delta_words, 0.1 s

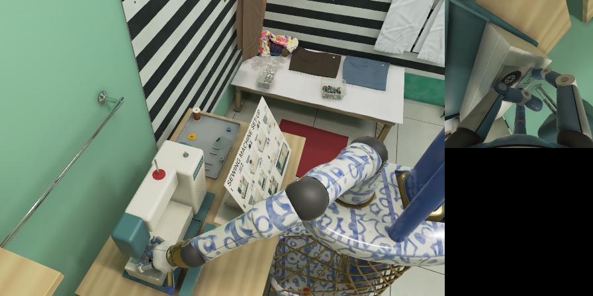R -229 1027 398, -61 76 23, -73 -65 23, 46, tips 0 29 102, 22 21 145, -27 20 147. Base. Camera 1102, 0 77 64, 100 1 0

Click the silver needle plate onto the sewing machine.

R right 28 up 23 near 9 tipnear 2 ccw 2 tipright 8 close 3t500500500i500497500m501496500
